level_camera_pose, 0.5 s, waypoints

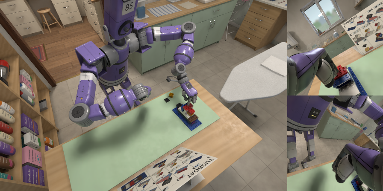R -21 728 546, 0 100 0, 30 0 95, 0, tips 22 44 81, 17 48 125, 6 43 74, -10 40 66. L 257 730 500, 12 94 -31, -51 33 79, 0, tips 21 -44 80, 17 -46 124, 6 -44 75, -10 -40 67. Base. Camera 1729, -3 79 62, 100 3 0
R495682386500600500530500595000t500500500i500500500m500500500r500500500 L564682375512594469449533579000t500500500i500500500m500500500r500500500 B500500500

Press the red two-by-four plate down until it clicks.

Rt500501500i500501501r500501501 L565687375i500499500m500500501
